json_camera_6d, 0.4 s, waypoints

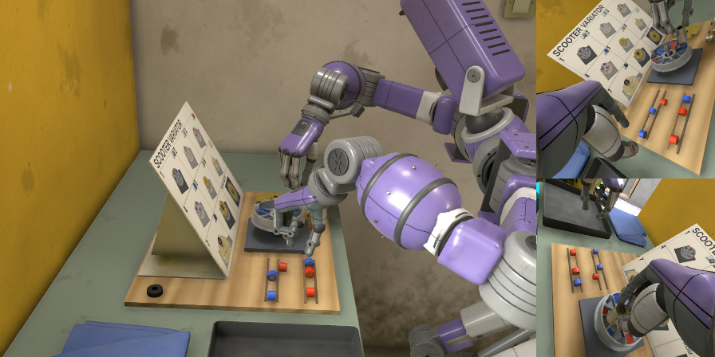R 70 10 1245, -2 92 40, -69 28 -67, 14, tips 15 33 124, 24 64 125, 6 61 124, -10 42 57. L 55 116 1003, -2 91 40, 75 28 -60, 14, tips 15 -26 124, 15 -67 125, 6 -44 74, -10 -40 66. Base. Camera 657, 2 -92 -40
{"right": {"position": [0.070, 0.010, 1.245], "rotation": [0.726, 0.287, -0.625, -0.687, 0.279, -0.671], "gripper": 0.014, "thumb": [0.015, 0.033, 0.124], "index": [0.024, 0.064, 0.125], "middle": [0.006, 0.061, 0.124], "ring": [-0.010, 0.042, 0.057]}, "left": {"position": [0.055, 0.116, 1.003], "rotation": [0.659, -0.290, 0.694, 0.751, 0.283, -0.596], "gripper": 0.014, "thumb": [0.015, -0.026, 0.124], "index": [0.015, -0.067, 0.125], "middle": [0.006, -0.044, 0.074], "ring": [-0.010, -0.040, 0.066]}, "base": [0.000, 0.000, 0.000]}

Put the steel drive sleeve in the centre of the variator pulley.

{"right": {"position": [0.026, 0.004, 1.241], "rotation": [0.631, 0.327, -0.703, -0.775, 0.238, -0.585], "gripper": 0.001, "thumb": [0.016, 0.047, 0.119], "index": [0.022, 0.055, 0.123], "middle": [0.006, 0.056, 0.123], "ring": [-0.010, 0.043, 0.056]}, "left": {"position": [0.055, 0.115, 1.003], "rotation": [0.658, -0.290, 0.694, 0.752, 0.283, -0.595], "gripper": 0.014, "thumb": [0.015, -0.026, 0.124], "index": [0.015, -0.067, 0.125], "middle": [0.006, -0.044, 0.074], "ring": [-0.010, -0.041, 0.066]}, "base": [0.000, 0.000, 0.000]}
